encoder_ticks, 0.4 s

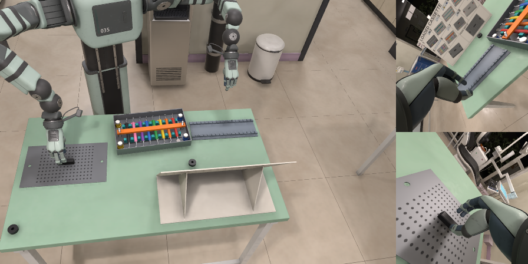R joints 119 51 17 125 28 45 -17, 424 -324 53, 0 1 -100, 94 -35 0, 29, tips 13 18 105, 20 60 105, 5 60 105, -8 34 55. L joints 149 98 32 120 56 9 -89, 418 369 148, 1 1 -100, -94 34 -1, 7, tips 12 -25 105, 13 -53 106, 5 -37 62, -8 -34 55. Torso joints 832. Base. Camera 1203 -308 1048, -52 38 -77, 48 87 11
3407,2628,2246,3467,2371,2557,1851,29,13,18,105,20,60,105,5,60,105,-8,34,55,3741,3162,2412,3415,2688,2151,1039,7,12,-25,105,13,-53,106,5,-37,62,-8,-34,55,832,0,0,2048

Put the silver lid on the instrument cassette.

3397,2626,2246,3462,2362,2561,1846,29,13,18,105,20,59,105,5,60,105,-8,34,55,3741,3163,2413,3416,2689,2151,1039,7,13,-25,105,12,-53,106,5,-37,62,-8,-34,55,832,0,0,2048
